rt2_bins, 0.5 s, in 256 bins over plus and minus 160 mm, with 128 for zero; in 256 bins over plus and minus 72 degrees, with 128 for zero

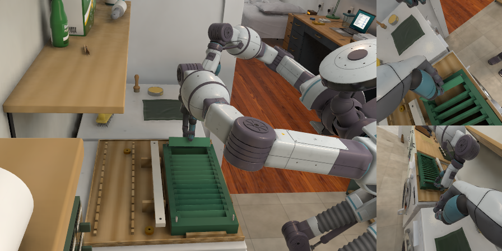R 553 -400 191, 0 -1 -100, 57 82 -1, 0, tips 22 51 153, 34 64 155, 9 63 154. L 657 -175 93, 3 50 -87, 2 87 50, 0, tips 22 -47 153, 31 -67 155, 7 -68 154. Base. Camera 873 1059 825, -14 -87 -48, -99 12 7

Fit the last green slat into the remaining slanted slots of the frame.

0 128 128 128 128 128 128 255 128 128 128 128 128 128 128 128 128 129 132 127 120 125 129 255 128 128 128 128 128 128 128 128 128 128 128 128
